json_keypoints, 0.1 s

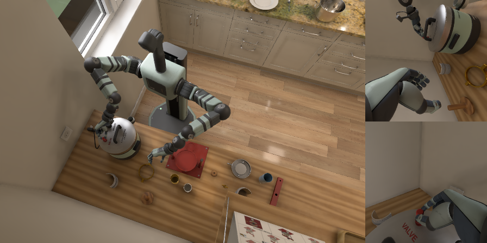R 576 -116 255, 55 41 -73, 61 -80 0, 5, tips 14 26 104, 13 49 105, 6 38 52, -8 36 47. L 547 249 285, 53 6 -84, -36 92 -16, 44, tips 13 -10 104, 18 -67 105, 3 -67 105, -10 -68 102. Base. Camera 709 510 1527, -33 -18 -93, -47 88 0
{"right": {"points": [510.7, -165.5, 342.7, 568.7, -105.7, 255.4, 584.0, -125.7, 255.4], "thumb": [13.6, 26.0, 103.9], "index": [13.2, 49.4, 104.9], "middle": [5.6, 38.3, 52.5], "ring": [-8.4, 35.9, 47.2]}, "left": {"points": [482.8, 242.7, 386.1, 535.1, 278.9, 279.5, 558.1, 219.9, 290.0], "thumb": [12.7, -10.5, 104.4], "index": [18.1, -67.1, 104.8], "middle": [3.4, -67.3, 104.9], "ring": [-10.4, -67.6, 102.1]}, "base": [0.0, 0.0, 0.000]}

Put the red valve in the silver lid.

{"right": {"points": [510.8, -165.2, 342.1, 570.3, -107.4, 254.8, 582.5, -123.3, 254.8], "thumb": [15.8, 52.0, 93.0], "index": [18.6, 25.5, 92.9], "middle": [5.6, 38.3, 52.4], "ring": [-8.4, 35.9, 47.1]}, "left": {"points": [483.1, 242.7, 386.0, 535.4, 278.9, 279.3, 558.4, 220.2, 289.8], "thumb": [12.9, -10.8, 104.4], "index": [18.1, -67.2, 104.8], "middle": [3.5, -67.4, 104.9], "ring": [-10.4, -67.8, 102.1]}, "base": [-0.1, 0.1, 0.000]}
